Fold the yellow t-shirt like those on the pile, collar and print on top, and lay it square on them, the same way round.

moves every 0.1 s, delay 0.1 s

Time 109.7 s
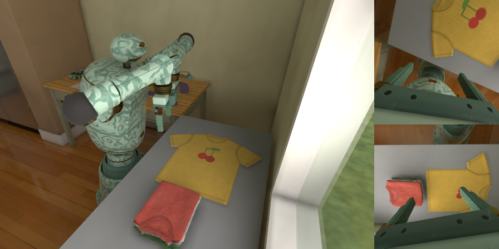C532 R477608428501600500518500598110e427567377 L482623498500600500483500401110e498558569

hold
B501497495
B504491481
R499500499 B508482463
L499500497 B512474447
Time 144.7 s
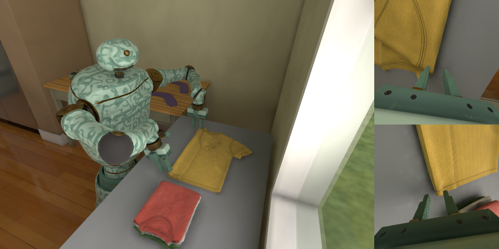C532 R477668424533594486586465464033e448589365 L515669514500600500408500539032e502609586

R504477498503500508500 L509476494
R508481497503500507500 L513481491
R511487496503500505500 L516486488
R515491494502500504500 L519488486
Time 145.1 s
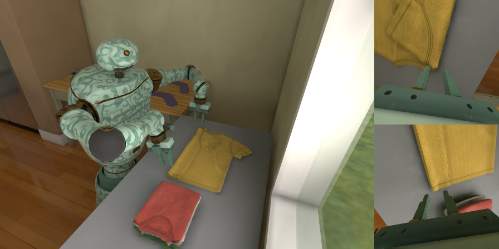C532 R479660424523597490589475463033e445586363 L519660512500600500408500539032e505609583

R518492492502500504500 L521489485
R521493491502500504500 L524490483
R523494490501500504500 L526491481
R526494489501500503500 L527492479
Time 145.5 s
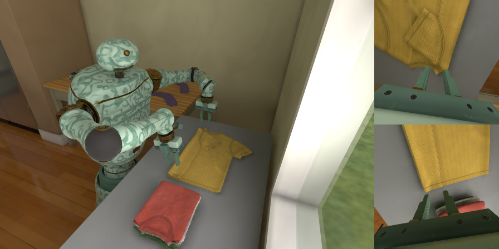C532 R487656420516598493591482462033e444585363 L529656505499600500408499539032e513611573

R527494489501501503500 L528493479500500499500
R527496489501500502500 L529494478
R527497489501500502500 L529495478
R526497488501500502500 L528495478
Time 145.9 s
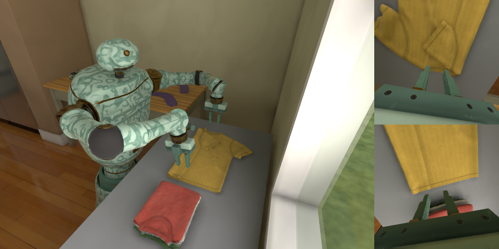C532 R499654415512599495591487462033e446585365 L541653496499600500408499539032e520612562

R526497489501500502500 L528496479
R524498490501500502500 L527498480
R522499491501500502500 L525499481
R521501491501500502500 L524501481
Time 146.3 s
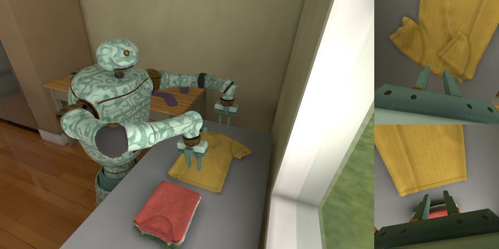C532 R509653411508600496592491461033e450585368 L552652487499600500408499539032e524612550

R520503492501500502500 L523503482
R519506492501500502500 L524506482
R518508492 L524509482
R518510491500500501500 L523512482
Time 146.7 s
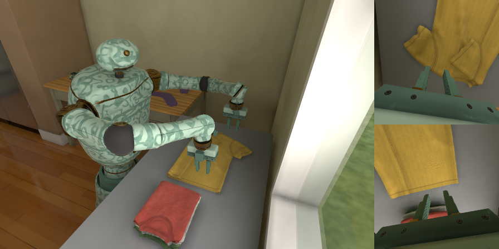C532 R517655408505600498592495461033e453587371 L561653480499600500408499539032e526613542

R518511492500500502500 L522513483
R518512493501500502500 L522515483
R517512493 L521515484
R514512494500500501500 L519514485
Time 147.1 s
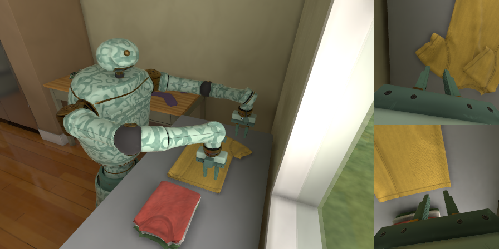C532 R524659405502600499592498461033e458591377 L570659473499600501408499539032e527616529

R512510495 L516513488
R510509496 L513511491
R507507497500500500500 L510509493
R504505498 L507505495
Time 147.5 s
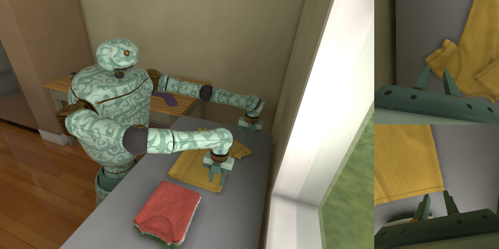C532 R530665402500600499592500461033e462596382 L577665467499600501408499539032e526617517

R503502499 L504503497
hold
hold
hold
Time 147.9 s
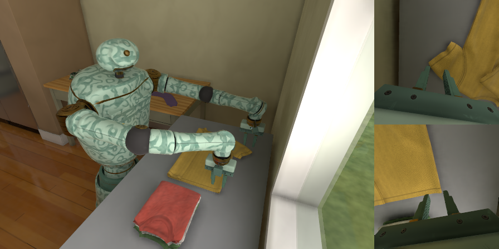C532 R532666402500600500592500461033e463597383 L579667466499600501408499539032e526617515

hold
R499501500 L499501500
R499503500500500500503 L499504500499500499503
R499507500 L499507500
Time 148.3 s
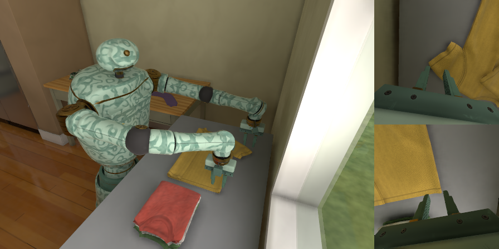C532 R531666401500600500592500461036e463598383 L579667466500600500408500539035e526617516

R498509501 L500509501500500500500
R498510502 L499511501
R498510501 L499511500
R498510501 L499511501
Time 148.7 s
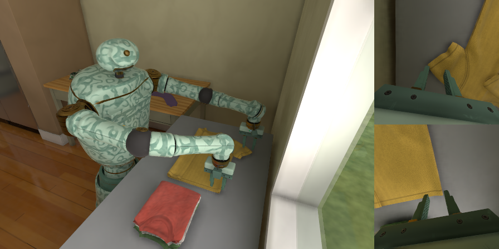C532 R531671402500600500592500461036e463600383 L579672466500600500408500539035e526620515

R498509501 L499510500
R498510501 L499511501
R498509501 L499510501
R498507501 L500508501
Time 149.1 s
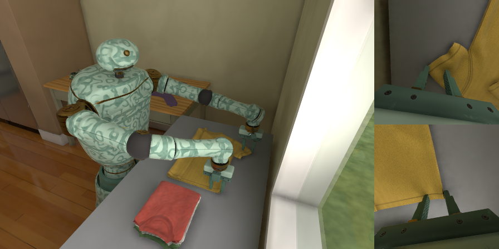C532 R530675402500600500592500461036e463602383 L578677467500600500408500539035e525622515

R499504501 L500505500
R499503500
hold
hold
R499502500500500500490 L499501500500500500490
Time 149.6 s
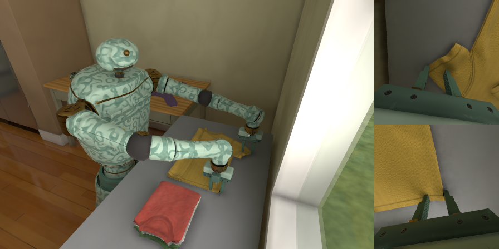C532 R530676402500600500592500461035e463603383 L578678467500600500408500539035e525622515

R499502501500500500490 L499501500500500500490
R499502501500500500490 L500502500500500500490
R500502500
hold
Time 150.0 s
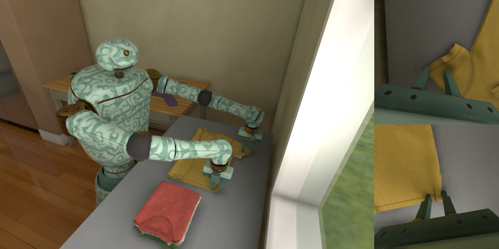C532 R530676402500600500592500461025e463603383 L578678466500600500408500539035e525622515

hold
hold
R500502500500500500503
R500502500500500500490 L499501501500500500490
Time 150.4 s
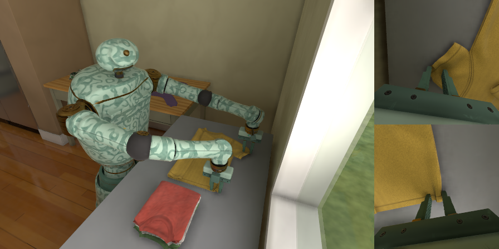C532 R530676402500600500592500461028e463603383 L578678466500600500408500539026e525622515

R500502500500500500490 L499501501500500500490
L500502501500500500503
hold
L500501500
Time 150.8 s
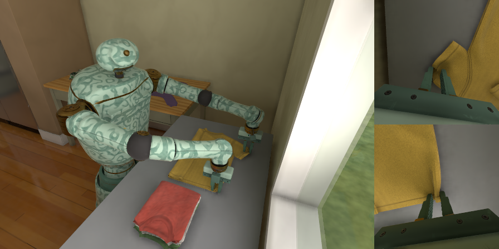C532 R530676402500600500592500461018e463603383 L578678466500600500408500539019e525622515

R500502500500500500491 L500501500500500500491
hold
hold
hold
R500502500500500500495 L500502501500500500495
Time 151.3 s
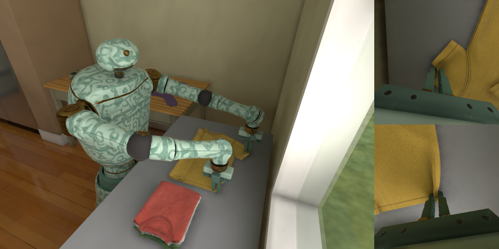C532 R530676402500600500592500461009e463603383 L578678466500600500408500539010e525622515

R500502500500500500495 L500502501500500500495
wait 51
L500500501
R500501500 L499499501
R499499500 L499496501
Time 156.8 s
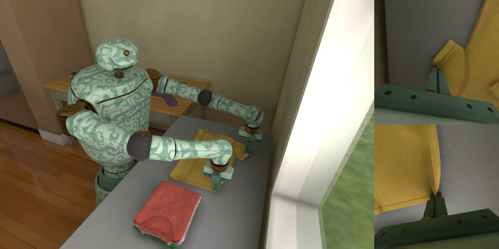C532 R530676402500600500592500461003e463603384 L578678466500600500408500540002e525622515

R499498500 L499492501
R499496500 L498488501
R499494501 L496486501
R498493501 L495484502
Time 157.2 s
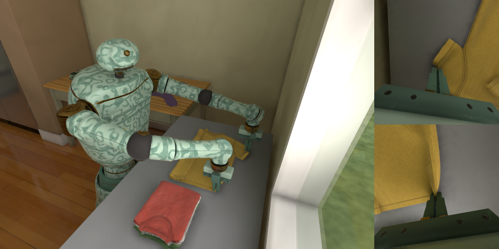C532 R530675402500600500592500461003e463602383 L578675467500600500408500539002e525621517

R498492501500500499500 L494482503
R497492501500500498500 L492481504500500499500
R496492501499500497500 L489480504500500498500
R496493502498500496500 L487480505499500497500
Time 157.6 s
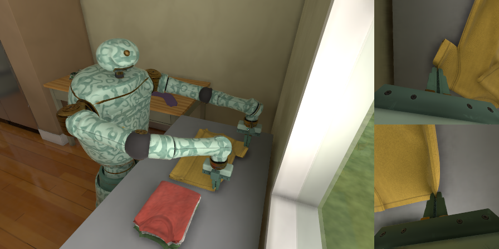C532 R529672403501600500592499461003e461600380 L575667468501600500408501539002e526619523

R496493502497500494500 L486481506498500496500
R495494502497500493500 L485484507498500496500
R495495502497500493500 L483486507498500495500
R495495502498500493500 L482488508498500495500
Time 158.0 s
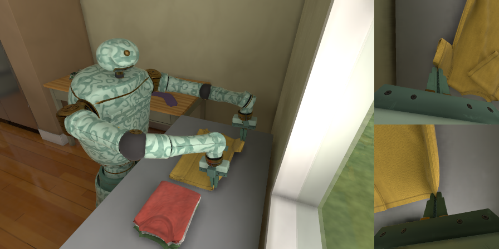C532 R528669403510599495592489461003e458597376 L570659470508600497408508539002e527618533

R494495502498500494500 L481489509498500496500
R493495503497500494500 L480491509498500496500
R494496502497500493500 L479492509498500495500
R494497503497500493500 L478493509498500495500
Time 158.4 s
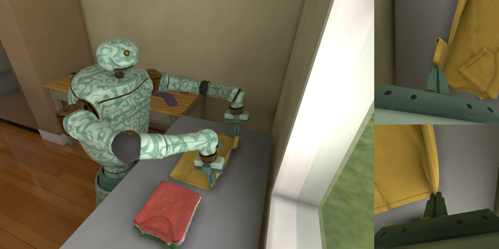C532 R525667404519598491590479462003e455595372 L562655474515599494409517539002e525617543

R493498502497500493500 L478494509497500495500
R493498503497500493500 L479497509497500495500
R493499503497500493500 L479500509498500495500
R494500503497500493500 L478502509498500495500
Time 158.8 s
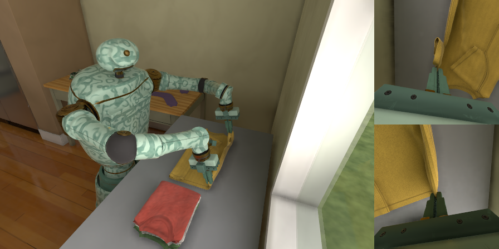C532 R523667405529595487587468463003e452593369 L553653477523597490411525538002e523617552

R493500502497500493500 L478503509498500495500
R493500502497500493500 L479504509498500495500
R493500503497500493500 L479506508498500495500
R494501503497500493500 L480507508498500495500
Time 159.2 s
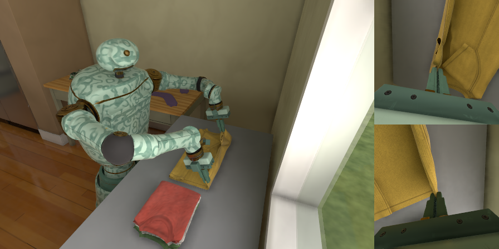C532 R520667406539591483583458464003e450593367 L545654481531594487413534537002e520618559

R495501503497500492500 L481508508498500495500
R494502502496500492500 L482511508498500495500
R494503502496500492500 L482514508497500495500
R495503502497500493500 L484515507497500495500
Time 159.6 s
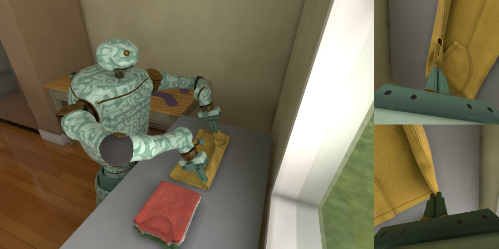C532 R518668407548585479578447467003e450593366 L537659484538591484416541536002e516621565

R496503502498500494500 L485516506498500496500
R497503501498500495500 L489517504499500496500
R497504501498500496500 L492517503499500497500
R497504501499500497500 L494516502499500498500
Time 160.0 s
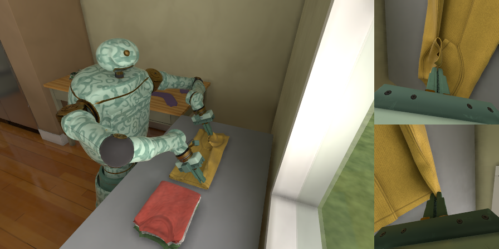C532 R517669408555580476573440469003e450594366 L532666486544588482419548534002e513624568

R498503501499500498500 L495514502
R499503500 L497511501500500499500
R499502501499500499500 L498509501500500499500
R500501500 L499506501
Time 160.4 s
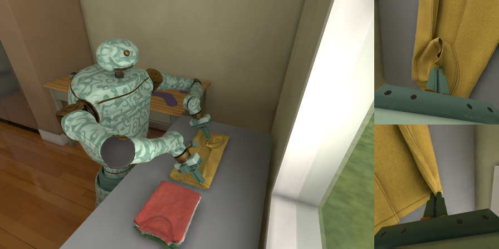C532 R516671408557578475572438469003e450595367 L530671487545587481420549534002e511626569

L499504501
R499500500
L500500500
hold
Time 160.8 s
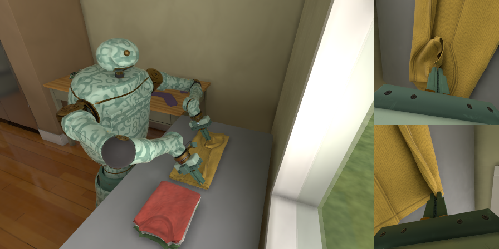C532 R516671408558578475572437470003e451596367 L530673487546587481420549534002e511627570

hold
L499498500
L497497501500500501500
R499500501 L496497502501500503500
L495498503502500504500
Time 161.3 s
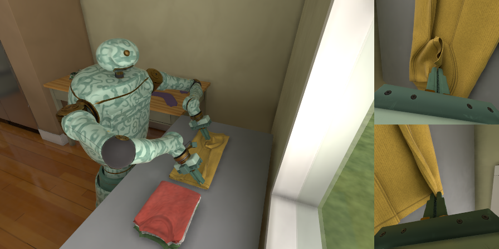C532 R516671408558578475572437470003e451596367 L529672487545587481419548534002e511627570

R498500501 L493499504502500504500
R498500501 L492500504502500504500
R498500501 L492501504501500504500
L493502504501500503500
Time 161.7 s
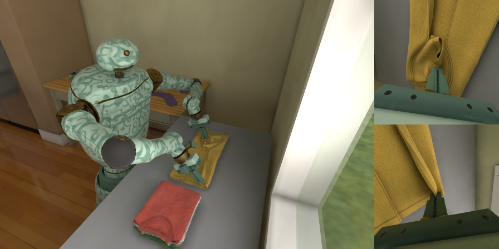C532 R515671409558578475572437470003e451596367 L526672489539591484417542535002e511626570

R499500500
L498500501
hold
hold
hold
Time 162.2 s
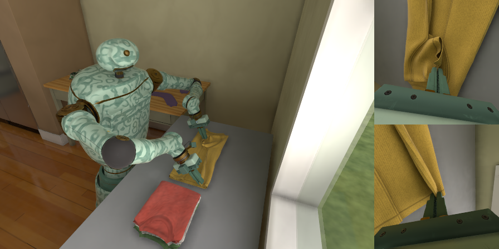C532 R515671409558578475572437470003e451596367 L525673490538591484416541536002e511625570

L501497499
L502494499500500499500
L504492498499500498500
L504492498498500497500
L505495497498500496500
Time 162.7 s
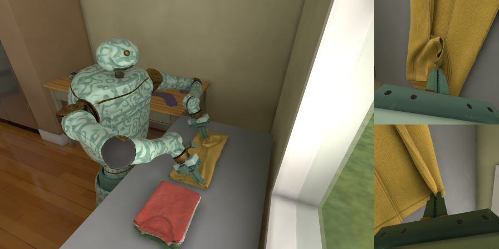C532 R515671409558578475572437470003e451596367 L527670489539590483417543535002e511625570

L505498497499500496500
L506501497499500496500
L506503497499500497500
L504504497499500497500
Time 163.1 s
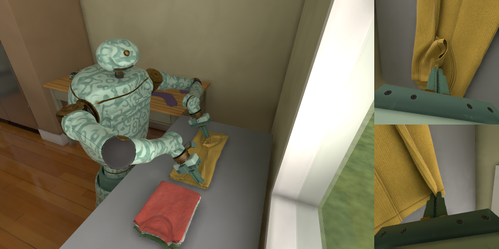C532 R515671409558578475572437470003e451596367 L529670488544588482419548535002e511626570

L503504498499500498500
hold
hold
hold
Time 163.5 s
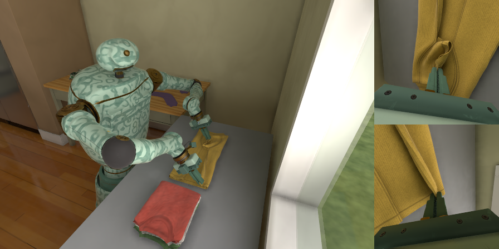C532 R515671409558578475572437470003e451596367 L530671487546587481420550534002e511627570

hold
L496501502501500502500
L492502505502500505500
L490502506502500506500
R499499501500500500508 L490502505502500505512
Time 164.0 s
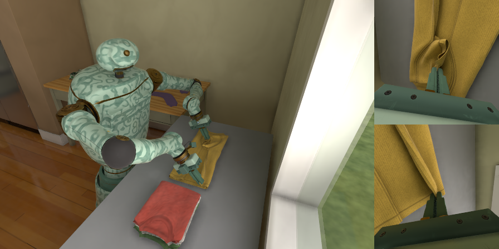C532 R515671409558578475572437470003e451596367 L528672489541590483418545535002e511626570

L493501503502500503500
R499500501500500500505 L496500502501500503507
R498500500 L497500501501500503500
R497500501 L497499501501500502500
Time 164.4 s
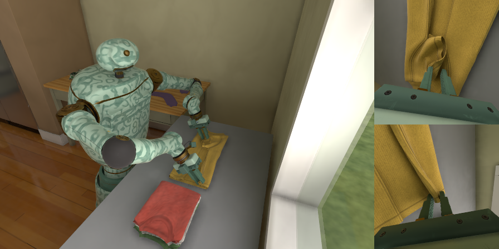C532 R515672409558578475572437470016e451596367 L526673490537592484416540536020e511625570

R495499502 L494499502501500503500
R493500503 L492499503502500504500
R491500503 L490499505502500505500
R490500504 L489499505503500506500
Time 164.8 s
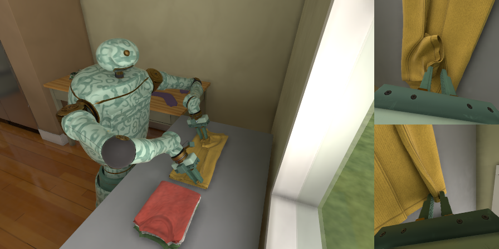C532 R512672410558578475572437470016e451596367 L523673491532594487414535537020e512625570

R490499504 L489498505503500507500
R489498505501500502500 L489497504503500507500
R490495504502500504500 L489494504503500507500
R490491504503500506500 L490491504503500507500
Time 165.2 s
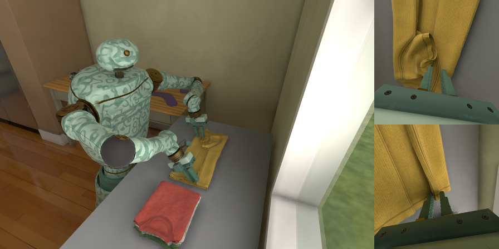C532 R508671412556580476573439469016e450594366 L519671492523597491411525538020e513623570

R491485504504500508500 L493486503503500507500
R492480504504500510500 L496482502503500506500
R493476503505500512500 L498478501503500506500
R494476502505500512500 L500478500503500506500
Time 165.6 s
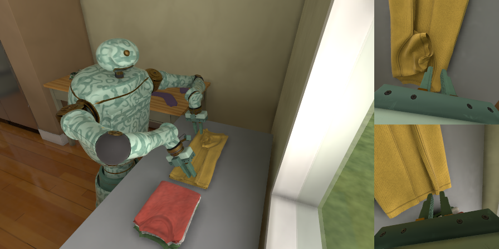C532 R505665413546586480580450466016e448591365 L517665493515599494409516539020e514619569

R496484501504500508500 L501485500502500504500
R498494501
R500499501500500501500
hold
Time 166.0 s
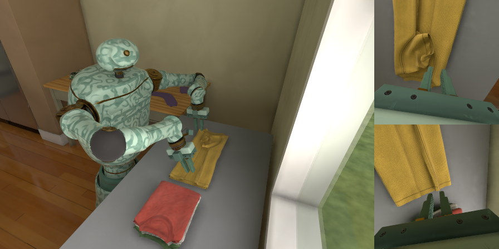C532 R504660414538591484584459464016e446586364 L517661493510599496408511539020e516616567

R500499500
hold
R498499500 L500499498500499501500
R497499501499498501503 L501498495500498501503
R495498502499496501500 L503497490500496501500
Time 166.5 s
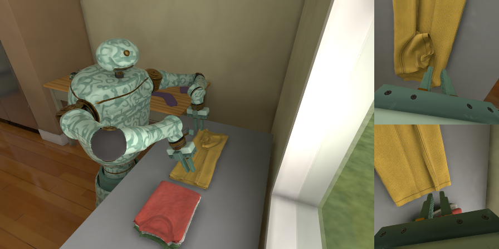C532 R504659414537591484584459465016e446586364 L517660493509600496408510538020e517616566

R493497503498494502504 L506496486500494501503
R490497504498492503500 L508495481500491501500
R488496505497490504505 L509494476499489501504
R486496505496488504500 L510493471499487502500
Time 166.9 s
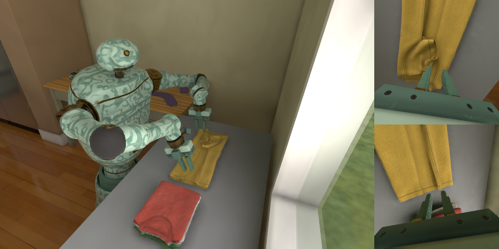C532 R501658415536592485589461474027e446584364 L520659486508600497404508528030e521615558

R485495506496486505504 L510492468500485502503
R485496506496485505500 L510492467500485502500
R485496506496485505503 L510493467499484502500
R487496506496485505500 L508494468499484502500
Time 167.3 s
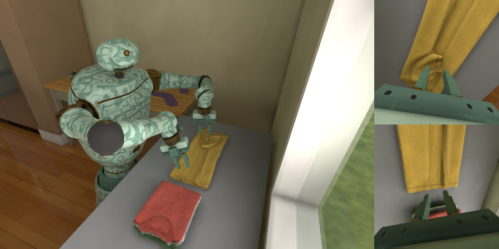C532 R495657417533593486594466492031e445581365 L524656475506600498401506511033e525613547

R488497506496485505500 L507495468499484501503e506497467
R490498504496485504500 L505496468499484501500
R492499504497485504500 L503498469500484501500
R493498504497485504500 L501498470500484501500
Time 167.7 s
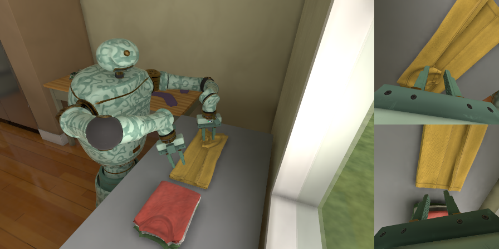C532 R490656419529595487595473518034e444577366 L527655459503600499401503484036e528610530

R493499503497485504500 L500499471499484500500
R494500503497485504500 L499499472499484500500
R495500503497485504500 L499500473499484501500
R495500502496484504500 L499500473500484501500
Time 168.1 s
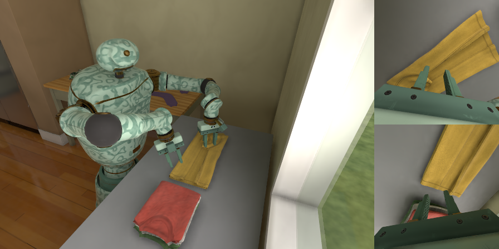C532 R488656421526596489590480539034e444575366 L527655447502600500408502462036e528607518

R495500502497484504500 L499500473500484500500
R495501502497485503500 L499501473499484500500
R496501502497485503500 L499501473499484501500e494501474
R496501503497484504500 L498501474500485501500
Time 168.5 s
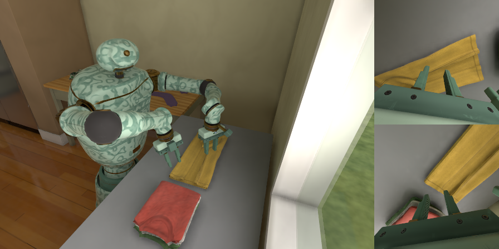C532 R486656421524597490580486559034e444574367 L527655436501600500419501441036e526606507

R497501502498484504500 L497502473500484500500
R497501502498485503500 L497502473499484500500
R498502502498485503500 L496503472499484500500
R499503502497485503500 L495504473500485500500
